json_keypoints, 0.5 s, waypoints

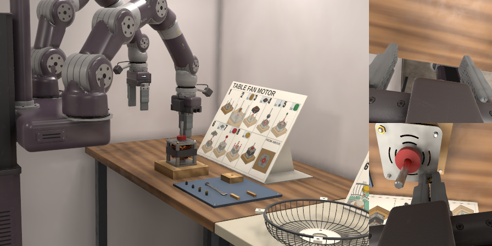R 474 30 114, 0 0 -100, -27 96 0, 7. L 422 291 173, 0 0 -100, 0 -100 0, 94. Base. Camera -441 -1586 493, 48 86 -18, 87 -49 2
{"right": {"points": [473.9, 30.4, 233.6, 477.7, 17.1, 113.7, 470.4, 43.1, 113.6]}, "left": {"points": [421.7, 291.0, 292.8, 422.2, 233.7, 172.9, 422.2, 347.7, 172.7]}, "base": [0.0, 0.0, 0.000]}

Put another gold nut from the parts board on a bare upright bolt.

{"right": {"points": [473.7, 30.7, 231.7, 470.4, 21.0, 111.7, 477.0, 39.9, 111.7]}, "left": {"points": [421.7, 290.8, 292.8, 422.2, 233.6, 172.9, 422.2, 347.6, 172.8]}}
